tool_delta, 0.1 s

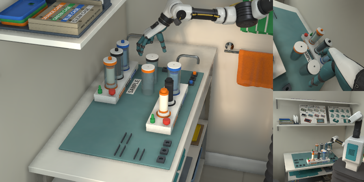R 65 906 1869, 0 100 1, -97 0 -23, 96, tips 15 -10 124, 23 103 125, 7 104 125, -10 41 66, -21 39 60. Base. Camera 1889, 0 51 86, 100 1 0

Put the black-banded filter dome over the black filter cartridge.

R500500506499500500480t500513501i500487501m500488500r500500500l500500500 B500500500
